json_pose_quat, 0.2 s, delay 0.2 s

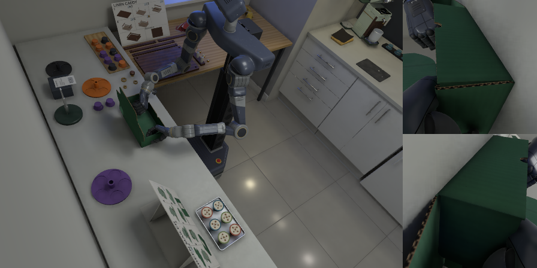R 552 -71 40, 88 -2 -48, 0 100 -5, 0, tips 18 37 107, 19 51 108, 7 44 63, -10 42 56, -22 42 51. L 535 156 31, 74 -1 -68, -5 100 -7, 5, tips 12 -37 122, 21 -57 124, 4 -58 126, -12 -62 121, -27 -65 109. Base. Camera 965 964 1334, -43 -44 -79, -84 52 16
{"right": {"position": [0.552, -0.071, 0.040], "rotation": [0.510, -0.014, 0.860, -0.023], "gripper": 0.000, "thumb": [0.018, 0.037, 0.107], "index": [0.019, 0.051, 0.108], "middle": [0.007, 0.044, 0.063], "ring": [-0.010, 0.042, 0.056], "little": [-0.022, 0.042, 0.051]}, "left": {"position": [0.535, 0.156, 0.031], "rotation": [0.401, -0.037, 0.915, -0.022], "gripper": 0.005, "thumb": [0.012, -0.037, 0.122], "index": [0.021, -0.057, 0.124], "middle": [0.004, -0.058, 0.126], "ring": [-0.012, -0.062, 0.121], "little": [-0.027, -0.065, 0.109]}, "base": [0.000, 0.000, 0.000]}

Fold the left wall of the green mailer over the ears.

{"right": {"position": [0.554, -0.071, 0.041], "rotation": [0.513, -0.014, 0.858, -0.023], "thumb": [0.017, 0.036, 0.107], "ring": [-0.011, 0.043, 0.056], "little": [-0.021, 0.042, 0.051]}, "left": {"position": [0.544, 0.156, 0.025], "rotation": [0.404, 0.013, 0.914, 0.036], "gripper": 0.000, "thumb": [0.015, -0.046, 0.120], "index": [0.021, -0.055, 0.123], "middle": [0.004, -0.054, 0.123], "little": [-0.028, -0.065, 0.109]}}
